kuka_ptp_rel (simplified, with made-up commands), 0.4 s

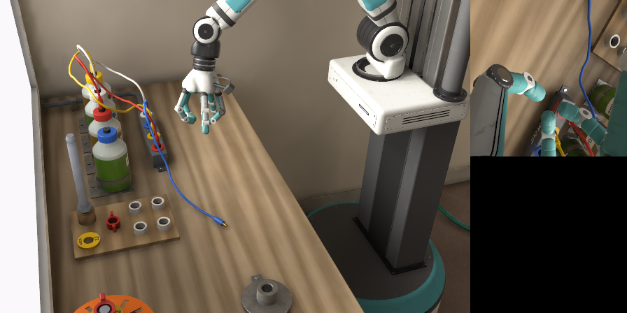R joints 4 23 109 26 40 1, 612 31 140, 21 26 -94, 90 -42 8, 24, tips 0 -20 133, 113 -37 129, 12 16 132, -12 16 132, -105 -34 136. Torso joints 640. Base. Camera 909 1335 998, -24 -77 -59, -95 30 0

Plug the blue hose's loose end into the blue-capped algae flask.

PTP_REL {A1 -7.74, A2 3.44, A3 -5.14, A4 -7.02, A5 3.30, A6 -2.51}
GRIP(24.0)
